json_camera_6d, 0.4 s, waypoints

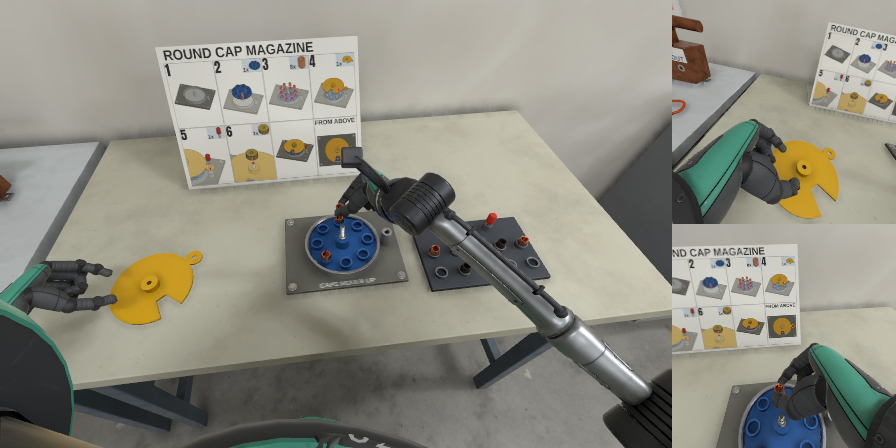R 13 -34 590, -57 39 73, 27 -75 61, 4, tips 16 32 124, 16 58 125, 7 45 62, -10 42 56, -22 42 51. L -387 103 526, 61 16 77, 52 65 -55, 27, tips 15 -18 125, 15 -76 126, 6 -43 74, -10 -40 66, -21 -39 60. Base. Head 13 49. Camera 533, -1 -63 -77
{"right": {"position": [0.013, -0.034, 0.590], "rotation": [-0.778, -0.541, -0.319, 0.269, -0.745, 0.610], "gripper": 0.004, "thumb": [0.016, 0.032, 0.124], "index": [0.016, 0.058, 0.125], "middle": [0.007, 0.045, 0.062], "ring": [-0.010, 0.042, 0.056], "little": [-0.022, 0.042, 0.051]}, "left": {"position": [-0.387, 0.103, 0.526], "rotation": [0.590, -0.742, -0.317, 0.524, 0.651, -0.549], "gripper": 0.027, "thumb": [0.015, -0.018, 0.125], "index": [0.015, -0.076, 0.126], "middle": [0.006, -0.043, 0.074], "ring": [-0.010, -0.040, 0.066], "little": [-0.021, -0.039, 0.060]}, "base": [0.000, 0.000, 0.000], "head": [0.235, 0.848]}

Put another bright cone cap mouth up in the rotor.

{"right": {"position": [-0.023, -0.015, 0.610], "rotation": [-0.779, -0.531, -0.335, 0.245, -0.748, 0.617], "gripper": 0.000, "thumb": [0.017, 0.043, 0.121], "index": [0.017, 0.047, 0.122], "middle": [0.007, 0.045, 0.062], "ring": [-0.011, 0.043, 0.055], "little": [-0.021, 0.041, 0.051]}, "left": {"position": [-0.386, 0.103, 0.526], "rotation": [0.591, -0.742, -0.317, 0.526, 0.652, -0.546], "gripper": 0.027, "thumb": [0.015, -0.018, 0.125], "index": [0.015, -0.076, 0.126], "middle": [0.007, -0.043, 0.074], "ring": [-0.010, -0.040, 0.066], "little": [-0.021, -0.039, 0.059]}, "base": [0.000, 0.000, 0.000], "head": [0.235, 0.848]}
